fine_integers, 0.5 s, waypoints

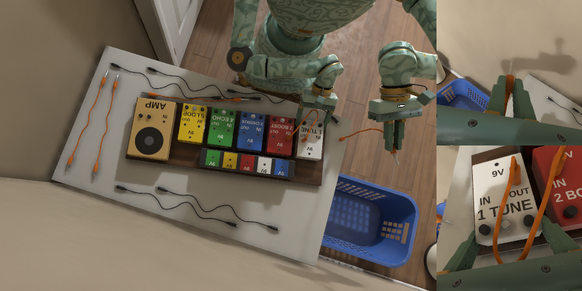R 555 53 846, 69 3 -72, 4 -100 0, 86. L 665 189 1152, 84 28 -46, 32 -95 2, 12. Base. Camera 881 -228 1944, -17 -3 -98, -17 98 0
55522,5341,84608,-28990,-507,-11725,8596,66507,18907,115162,-25204,-4277,-15415,1231,0,0,0

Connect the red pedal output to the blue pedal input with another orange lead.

57692,4850,85105,-28939,57,-11931,7593,66530,18835,115151,-25203,-4269,-15406,0,7,13,5
